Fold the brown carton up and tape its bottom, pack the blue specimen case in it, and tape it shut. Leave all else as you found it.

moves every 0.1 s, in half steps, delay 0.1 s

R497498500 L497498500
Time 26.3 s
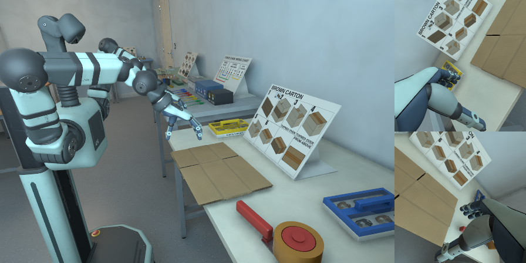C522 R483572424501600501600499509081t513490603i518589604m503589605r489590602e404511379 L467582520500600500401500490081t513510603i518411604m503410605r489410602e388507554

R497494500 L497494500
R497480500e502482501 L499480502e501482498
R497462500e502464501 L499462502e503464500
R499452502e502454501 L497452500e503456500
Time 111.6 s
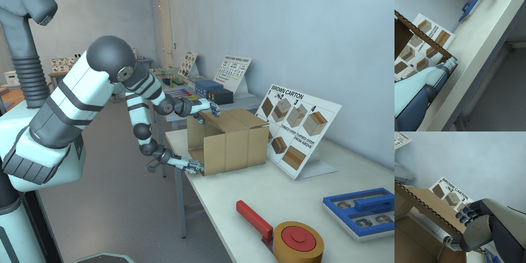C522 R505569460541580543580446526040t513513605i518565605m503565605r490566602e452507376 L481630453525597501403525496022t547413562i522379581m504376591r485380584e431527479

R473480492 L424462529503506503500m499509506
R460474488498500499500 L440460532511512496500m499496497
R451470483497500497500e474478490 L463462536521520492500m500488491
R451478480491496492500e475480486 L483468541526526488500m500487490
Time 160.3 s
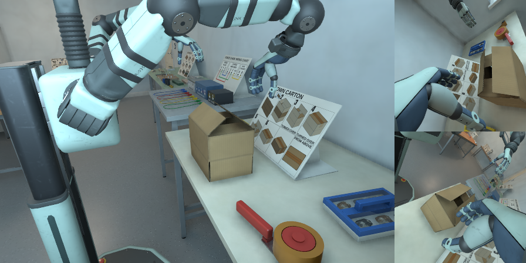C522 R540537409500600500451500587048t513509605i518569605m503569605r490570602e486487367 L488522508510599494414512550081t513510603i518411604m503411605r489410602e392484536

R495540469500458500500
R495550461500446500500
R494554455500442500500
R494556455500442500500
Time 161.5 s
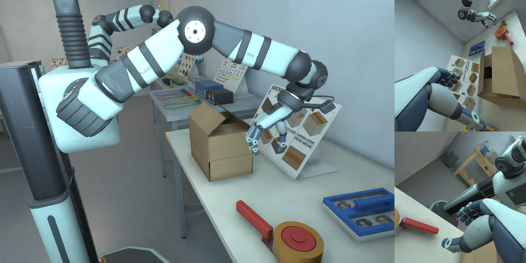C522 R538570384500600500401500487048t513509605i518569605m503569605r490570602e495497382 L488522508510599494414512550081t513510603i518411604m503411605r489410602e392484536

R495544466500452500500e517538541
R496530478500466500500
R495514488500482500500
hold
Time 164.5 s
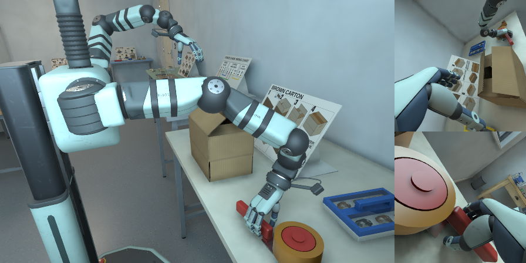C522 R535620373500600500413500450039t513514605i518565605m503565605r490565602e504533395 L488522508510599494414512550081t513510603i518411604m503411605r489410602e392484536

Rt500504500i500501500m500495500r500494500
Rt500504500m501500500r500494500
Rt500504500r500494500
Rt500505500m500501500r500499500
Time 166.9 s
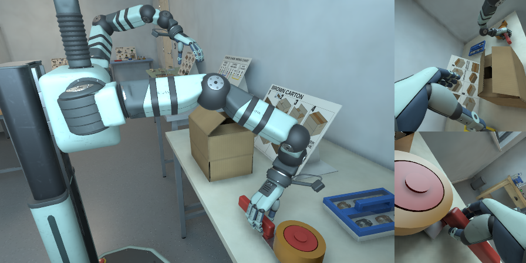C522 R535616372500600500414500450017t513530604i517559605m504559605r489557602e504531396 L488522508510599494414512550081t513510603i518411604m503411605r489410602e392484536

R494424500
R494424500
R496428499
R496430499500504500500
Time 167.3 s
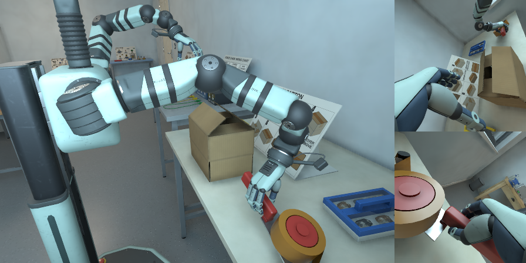C522 R535601373500600500414500450017t514530604i517560605m504559605r489556602e502520398 L488522508510599494414512550081t513510603i518411604m503411605r489410602e392484536

R498438506502516501500
R501446514502528501500
R506452521502540504500i500484495m500492497r500501500
R507456528505548507500
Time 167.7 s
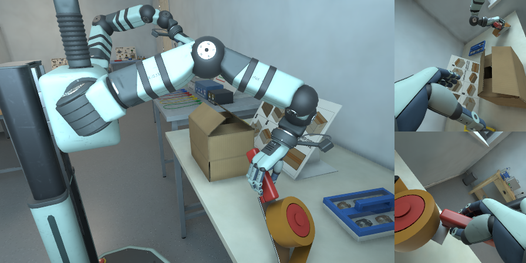C522 R536589375499600501407499463015t511532603i518561605m504557605r490553601e501510390 L488522508510599494414512550081t513510603i518411604m503411605r489410602e392484536

R508458531505552507500
R508456534505554507500m500495498r500499500
R508456534505554507500
R505458534505554507500
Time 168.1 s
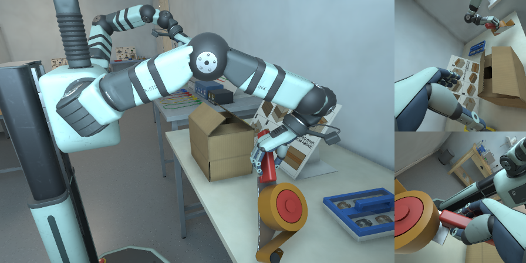C522 R538580382493600507400493502014t510532603i519560605m503556604r490554601e500508373 L488522507510599494414512550081t513510603i518411604m503411605r489410602e392484536

R506458532503556505500t507524487i498485496r500501500
R506458532503554505500
R506458532503554505500
R506460532505554507500
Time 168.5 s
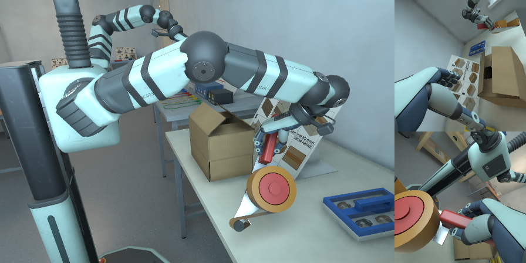C522 R540571389492599513410487541014t511532603i518560605m503556604r490554601e498508364 L488522507510599494414512550081t513510603i518411604m503411605r489410602e392484536

R506460532505554507500t507524488i499484496m500496499r500498500
R506460532503554508500
R506458532503554508500
R506458532503554505500r500502501
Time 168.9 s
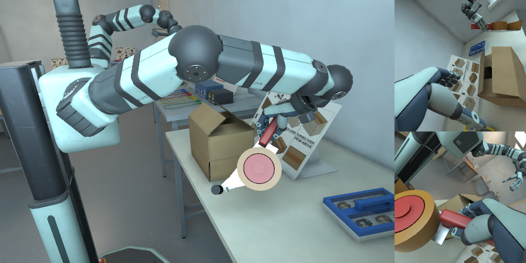C522 R543563396493598520435480573014t512531603i518561605m503556604r490553601e494505356 L488522507510599494414512550081t513510603i518411604m503411605r489410602e392484536

R506456532503556505500r500504501
R506458532503554508500
R506458532505554510500
R506460532505554507500r500498499
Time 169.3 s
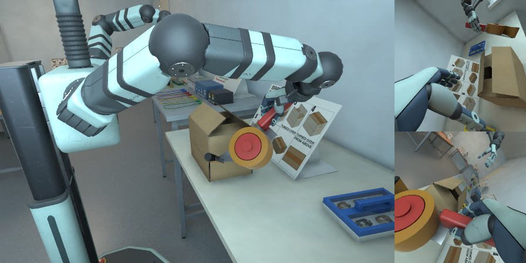C522 R545555403496597525471475592014t512531603i518560605m503555604r490556602e489502348 L488522507510599494414512550081t513510603i518411604m503411605r489410602e392484536

R509462526509552502500
R511466521514550496500
R515472516518546492500
R519478512520544486500
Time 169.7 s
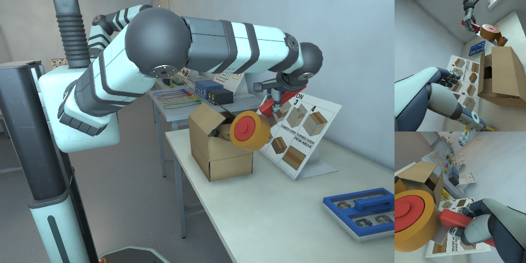C522 R549548409507594532508467594014t512531603i518560605m503555604r490554601e482500340 L488522508510599494414512550081t513510603i518411604m503411605r489410602e392484536

R522480509522544482500e478528459
R520480510523544480500e482534463
R522480511524544481500t508525487
R522480511524544481500
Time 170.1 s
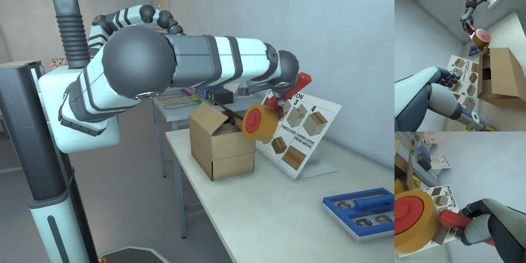C522 R555544411532586540532451581014t511531603i518560605m503555604r490554601e477506331 L488522507510599494414512550081t513510603i518411604m503411605r489410602e392484536

R522480511523544480500
R521480513523544480500
R522480514524544481500
R522482514524544481500
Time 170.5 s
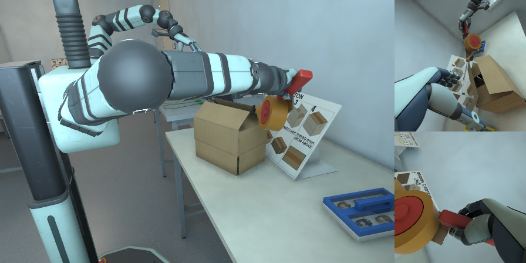C522 R561540414556573538547433558014t512531604i518560605m503555604r490554601e476510328 L488522507510599494414512550081t513510603i518411604m503411605r489410602e392484536

R523482513524544481500
R523480513524544481500 L497498500500502500500
R522480514524544479500
R522482514523542480500
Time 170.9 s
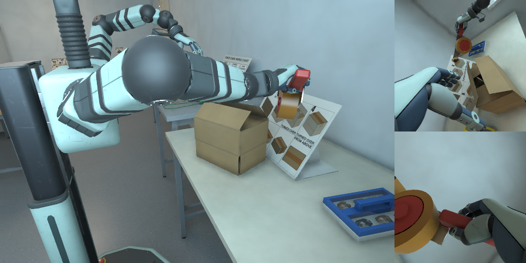C522 R567536416577558527551419529014t512531604i518560605m503555604r490554601e481509334 L488522507510599494415512551081t513510603i518411604m503411605r489410602e392484536

R518484510519534485500
R513486506515526489500
R504492501509514492500
R498494499
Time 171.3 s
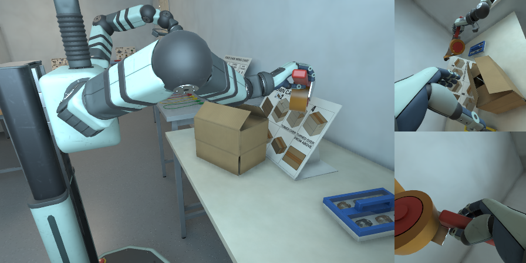C522 R572534418587548514547412508014t512531604i518559605m503554604r490554601e489507345 L488522508510599494415512551081t513510603i518411604m503411605r489410602e392484536

hold
Rt509526486m500499499
R497498500t508520491i499490498
R497498500t515525489i499497499m500503501 L497500500
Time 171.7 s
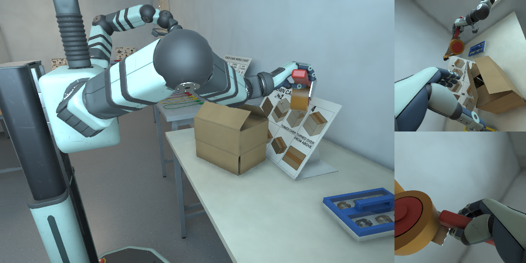C522 R572534417587547514546412508014t512530604i518559605m503555604r490554601e490507346 L488522507510599494415512551081t513510603i518411604m503411605r489410602e392484536

Rt528534483i500523499m500522505r499511503
Rt534542475i503548488m499551499r498531502
Rt528544467i504554479m501562486r497553491
Rt513539464i504538479m501552477r496554478
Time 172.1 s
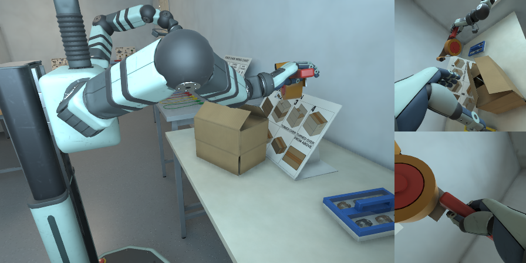C522 R572534417587547514546412508025t543553594i519592601m502589609r489576604e490507346 L488522508510599494415512551081t513510603i518411604m503411605r489410602e392484536

Rt499529472r497536479
Rt495520480i501501499m501507493r499509494
Rt488511496i500484512m500492507r500499501
Rt485503506i498441516m500453519r501480513
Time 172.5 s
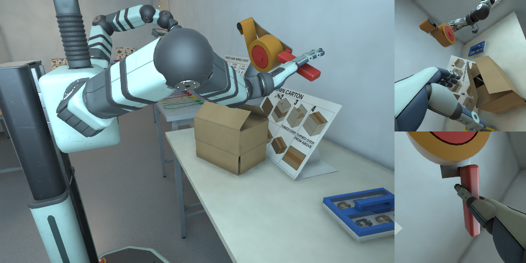C522 R572534417587546514546411508036t566574564i521619583m504626589r486617586e490507347 L488522508510599494415512551081t513510603i518411604m503411605r489410602e392484536

Rt479494514i497419489m501417498r504436509
Rt471486515i498432461m501419463r506417477
Rt468490510i499460458m500452450r505437451
Rt476495502m500487465
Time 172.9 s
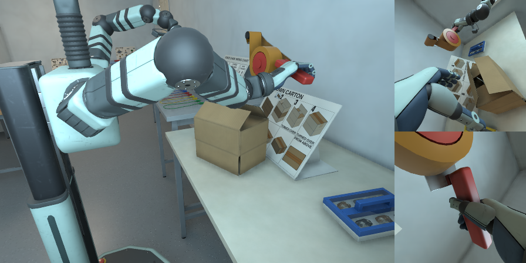C522 R572533418588546514545411508000t547557587i518539577m504537580r490541586e490506347 L488522508510599494415512551081t513510603i518411604m503411605r489410602e392484536

Rt484504495i500498479m501499482r501498475
Rt491502497i500502480m500503484r500502479
Rt495501497i500505479m500506482r500504478
Rt498501496i500507478m500508483r500505477
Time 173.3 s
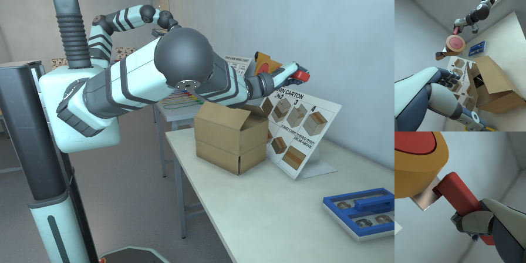C522 R572534417588546514546411509000t528554587i517531570m504529566r492529567e490507347 L488522508510599494415512551081t513510603i518411604m503411605r489410602e392484536

Rt499501498i501508478m501509482r499506477
Rt500501500m501510483r499508476
Ri501508477r499507477
Rt500501501i501508478m500510483r499509478
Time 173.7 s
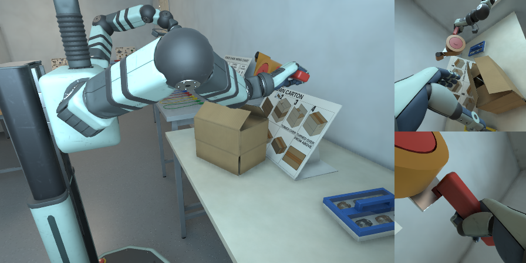C522 R572534417588546514546411508000t529553585i516530570m505529564r492528565e490507347 L488522508510599494415512551081t513510603i518411604m503411605r489410602e392484536

R496496499i501508477r500509478
R496494499m500510483r500509477
R496492499t499502499i501508476m500510482
Ri501508477r499509476
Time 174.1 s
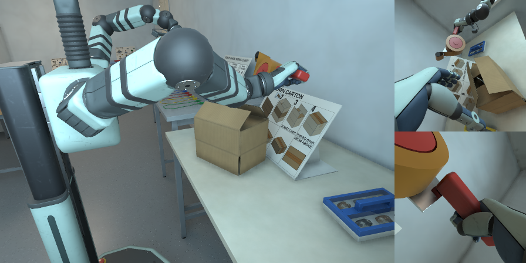C522 R572533417588546514545411508000t530552587i516529569m504528563r492527565e490507347 L488522508510599494415512551081t513510603i518411604m503411605r489410602e392484536

Ri501508477
Rr499509476
Ri501508476r500509475
B500500501
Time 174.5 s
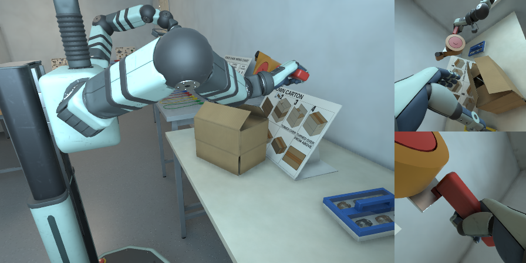C522 R572533418588546514545411508000t530552587i516528568m504527562r492527564e490507346 L488522508510599494415512551081t513510603i518411604m503411605r489410602e392484536

Rr500509474 B501498507
Rr499510475 B502495519
Ri502509476r499510474 B503492532
R497498497505500504500m501512485r499510475 B504489544
